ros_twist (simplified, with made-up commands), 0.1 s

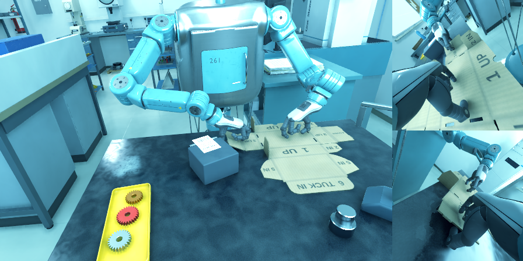R 405 -30 0, 1 14 -99, 10 99 14, 26, tips 16 19 106, 16 75 108, 6 43 75. L 422 194 6, 1 -1 -100, -21 98 -2, 36, tips 15 -12 112, 15 -83 114, 6 -43 75. Base. Camera 1129 -250 477, -87 9 -48, 15 99 -8

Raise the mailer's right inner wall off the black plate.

right_twist: {linear: {x: 0.006, y: 0.040, z: 0.110}, angular: {x: 0.00, y: 0.00, z: 0.00}}
right_gripper: {position: 0.026}
right_thumb: {thumb_x: 0.000, thumb_y: 0.000, thumb_z: 0.000}
right_index: {index_x: 0.000, index_y: 0.000, index_z: 0.000}
right_middle: {middle_x: 0.000, middle_y: 0.000, middle_z: 0.000}
left_twist: {linear: {x: 0.000, y: 0.000, z: 0.000}, angular: {x: 0.00, y: 0.00, z: 0.00}}
left_gripper: {position: 0.044}
left_thumb: {thumb_x: 0.000, thumb_y: 0.000, thumb_z: 0.000}
left_index: {index_x: 0.000, index_y: 0.000, index_z: 0.000}
left_middle: {middle_x: 0.000, middle_y: 0.000, middle_z: 0.000}
cmd_vel: {linear: {x: 0.000, y: 0.000}, angular: {z: 0.00}}
